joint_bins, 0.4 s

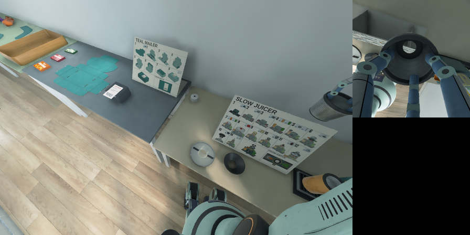R joints 35 20 65 5 87 83, 437 -289 1151, -1 0 -100, -47 -88 1, 55, tips 0 -40 154, 25 21 156, -25 21 157. Torso joints 228. Base. Camera 42 226 1462, 52 12 -85, 23 -97 0

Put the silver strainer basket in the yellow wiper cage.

167 124 142 133 122 121 189 128 128 128 128 128 128 128 128 128 128 128 128 128
